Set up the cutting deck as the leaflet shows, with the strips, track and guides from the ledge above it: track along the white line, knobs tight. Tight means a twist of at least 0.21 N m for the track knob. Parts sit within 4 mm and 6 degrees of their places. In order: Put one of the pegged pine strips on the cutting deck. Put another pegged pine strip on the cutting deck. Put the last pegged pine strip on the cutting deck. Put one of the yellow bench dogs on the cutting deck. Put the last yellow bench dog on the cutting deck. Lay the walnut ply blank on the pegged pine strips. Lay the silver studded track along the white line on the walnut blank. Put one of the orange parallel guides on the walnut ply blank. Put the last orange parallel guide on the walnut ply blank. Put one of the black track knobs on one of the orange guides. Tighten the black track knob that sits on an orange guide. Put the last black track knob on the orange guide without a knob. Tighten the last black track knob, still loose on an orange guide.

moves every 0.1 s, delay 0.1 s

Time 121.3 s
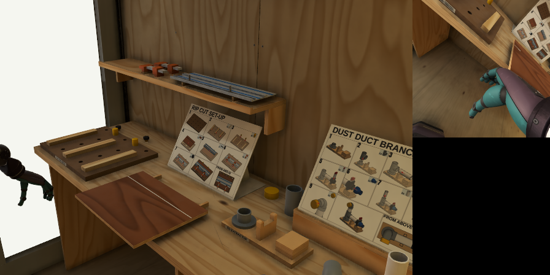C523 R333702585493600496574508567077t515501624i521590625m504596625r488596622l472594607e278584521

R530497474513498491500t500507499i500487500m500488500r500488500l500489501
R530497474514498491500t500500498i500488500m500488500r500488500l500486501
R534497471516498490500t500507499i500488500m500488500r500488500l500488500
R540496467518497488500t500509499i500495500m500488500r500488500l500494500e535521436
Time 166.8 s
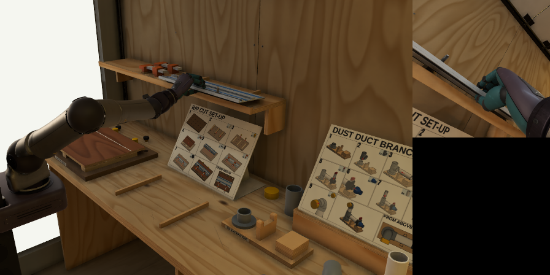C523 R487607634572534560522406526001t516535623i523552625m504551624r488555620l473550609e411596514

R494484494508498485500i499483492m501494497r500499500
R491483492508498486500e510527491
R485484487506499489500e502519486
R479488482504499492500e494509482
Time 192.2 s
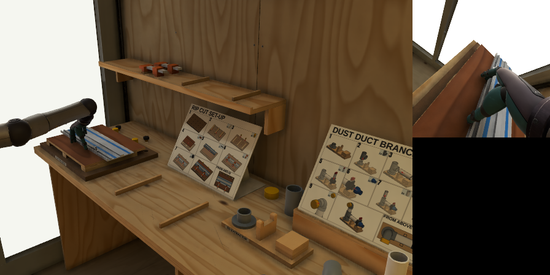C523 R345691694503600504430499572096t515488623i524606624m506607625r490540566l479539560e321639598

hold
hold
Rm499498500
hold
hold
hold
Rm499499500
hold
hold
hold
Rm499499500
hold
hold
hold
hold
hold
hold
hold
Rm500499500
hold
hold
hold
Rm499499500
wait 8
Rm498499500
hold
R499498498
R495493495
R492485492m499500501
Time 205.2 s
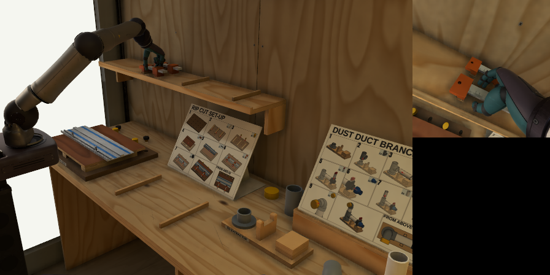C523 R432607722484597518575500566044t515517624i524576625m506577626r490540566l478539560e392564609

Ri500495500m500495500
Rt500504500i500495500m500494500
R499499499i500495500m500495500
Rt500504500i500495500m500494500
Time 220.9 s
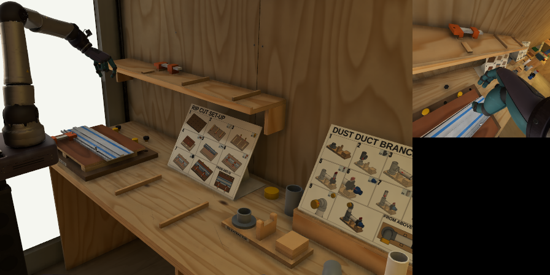C523 R385608711509598518598494483046t515516624i524577626m506577625r490540566l479539560e325538622

R554459498500475498500
R556468506500475498500
R558479515500476497500
R558488521500477497500
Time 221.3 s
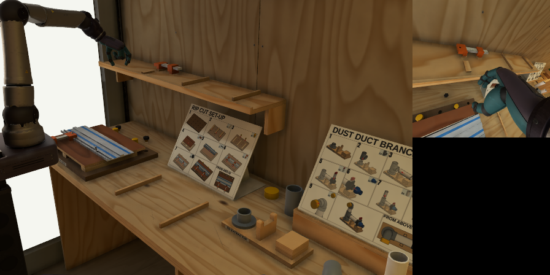C523 R400597711506598519599493507046t515516624i524577626m506577625r490540566l479539560e328537618

R558494525501478497500
R557498528501478498500
R557500529501479498500
R556501529501479498500
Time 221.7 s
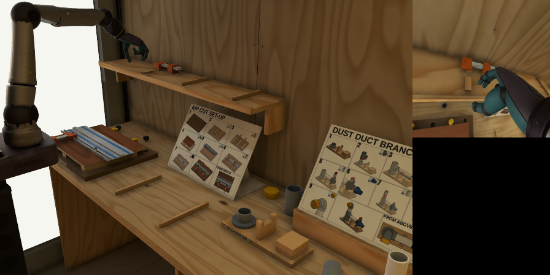C523 R418595719504598520595490531046t515516624i524577626m506577625r490540566l479539560e335540626

R556501529501479498500
R556501529501479498500
R556501530501479498500
R553501528501480499500
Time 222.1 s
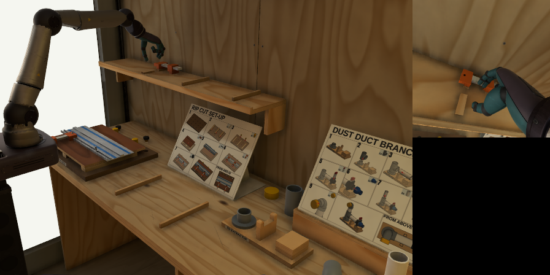C523 R435595728502598520585488551046t515516624i524577626m506577625r490540566l479539560e350546635

R539501520501485499500
R522501510501491500500
hold
hold
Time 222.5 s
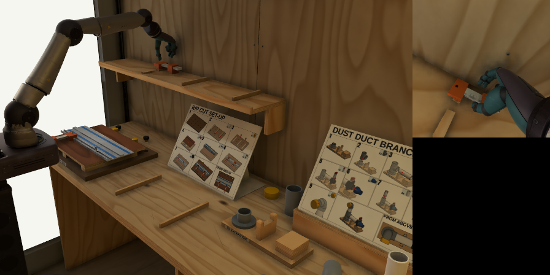C523 R447596735499598520576488564046t515516624i524577626m506577625r490540566l479539560e366556641

hold
R500500499
R500501499t500502500i500499500
R501509501t500501500
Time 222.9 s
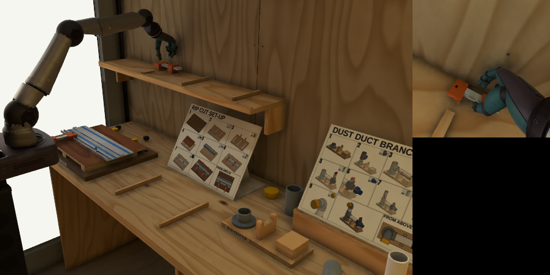C523 R447596735499598520575487564046t515516624i524577626m506577625r490540566l479539560e367557641

R502517503
R502522504500499499500
R502522503
R501520501
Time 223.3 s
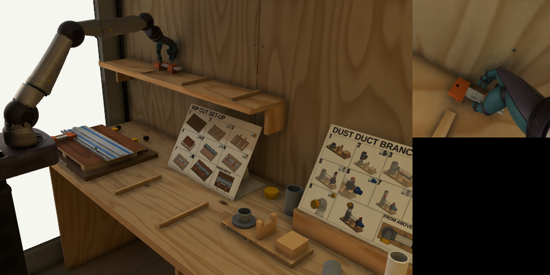C523 R448601736499598520575487565043t515517624i523576626m506576625r490540566l479539560e368558641

R501519500
R501514499
R501509499499500501500
Rm500503500
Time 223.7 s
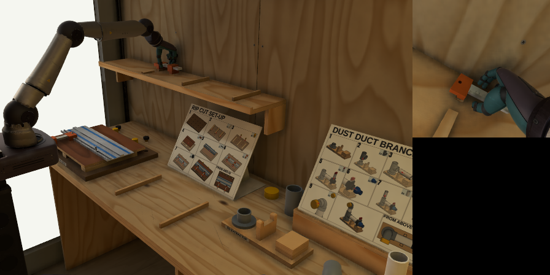C523 R448606736500598521575486565043t515517624i523576626m506575625r490540566l479539560e368558642

Rt500505500i500495500m500496500
hold
Rt500505500i500495500m500495500
Rt500505500i500494500m500495500
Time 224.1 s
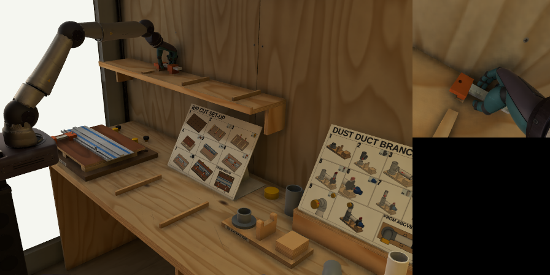C523 R448607736500598520575487565034t515522625i523571626m506570625r490540566l479539560e368558642

Ri500495500m500496500
Rt500504500i500494500m500495500
Rt500505500i500494500m500495500
Rt500505500i500494500m500495500
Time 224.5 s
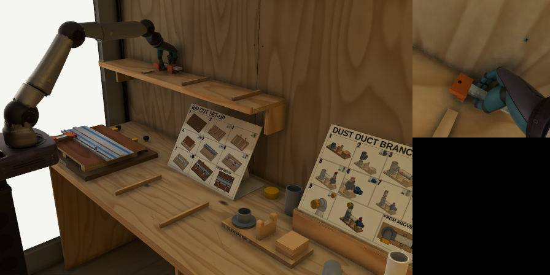C523 R448607736499598520575487565025t515526625i524566626m506566625r490540566l479539560e368558642

Rt500503499i500498499m500499499
Rt500511497i499495498m500496498r500500498l500500498
Rt501519494i499492497m499493496r500500497
Rt502521494i499490497m499491497l500500497
Ri499489497m499490497r500500497
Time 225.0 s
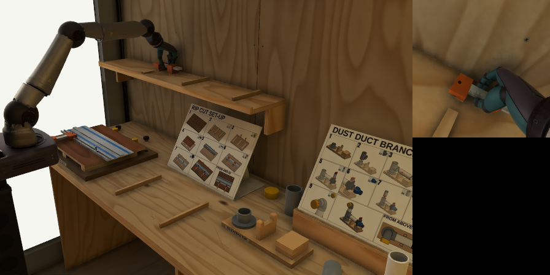C523 R448607736499598520575488565021t515528624i524564625m506564625r490540564l479539558e368558642

Rr500500497l501500498
Rr500500497l501501498
R499498498t502520494m500491496r500500497l501501498
R499492498l500500498
R498484497r500501497l500500498
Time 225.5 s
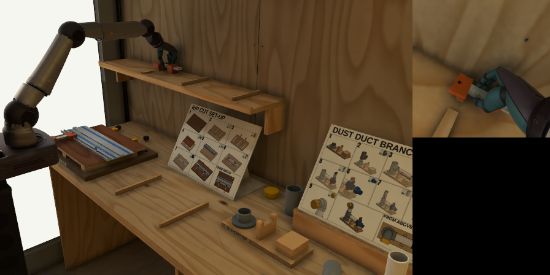C523 R448607736499598520575487565021t515528624i524564625m506564625r490540560l479540555e368558642

R494473494
R491467490i498490497l500501498
R491472490
Rr499501499
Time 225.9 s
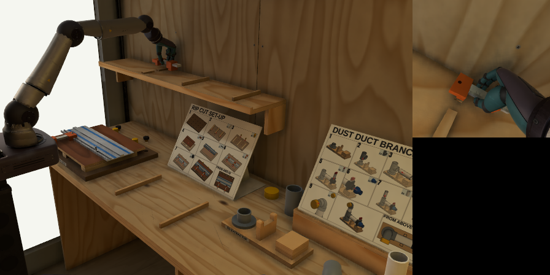C523 R447601735499598520575487565021t515528624i524563625m506564625r491541558l479540553e367557641

hold
Rr499501499l500501499
hold
hold
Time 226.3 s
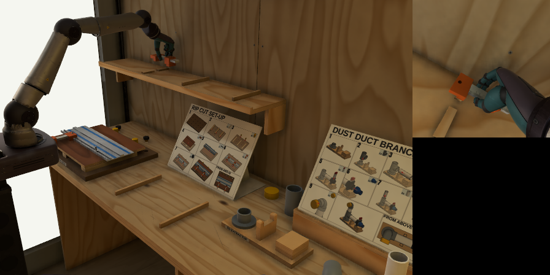C523 R446597734499598520575487565021t515528624i524563625m506564625r490542557l478541552e366555640

hold
R483498485500508500500
R467497472500515500500
R452496460500521500500
R447495454499524500500
